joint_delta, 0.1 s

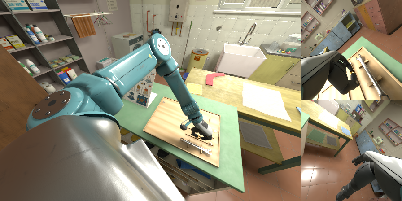R joints 94 102 -82 129 -110 69 -135, 371 -450 1142, 0 0 -100, 97 -24 0, 96, tips 15 -12 123, 21 106 124, 4 106 125. L joints 104 25 -145 99 31 -4 67, 456 105 917, 0 0 -100, -48 87 0, 5, tips 18 -32 107, 18 -60 108, 6 -44 63. Torso joints 399. Base. Head 53 45. Camera 89 65 1459, 43 57 -70, 80 -60 0

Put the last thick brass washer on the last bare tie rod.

R500500500501500501501500 L514599525594492405508495t500495497i501507497m500500500 B500500500
